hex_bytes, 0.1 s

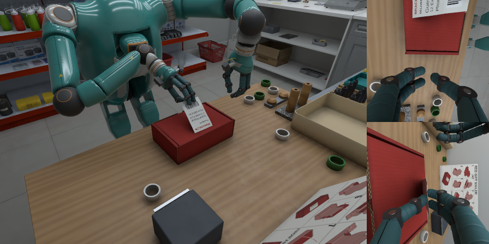R 13 387 675, 66 51 -55, 31 -85 -42, 0, tips 0 -7 144, 12 6 146, -12 6 147. L 168 376 719, -10 99 14, -58 -17 80, 9, tips 0 13 145, 12 -13 146, -12 -12 146. Base. Camera 1335, -1 58 82, 100 2 0

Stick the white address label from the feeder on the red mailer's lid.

7FE7A67F9800800800FFF800800800800800800800800800800800800800800800EE5800800800800800800800800800800800800
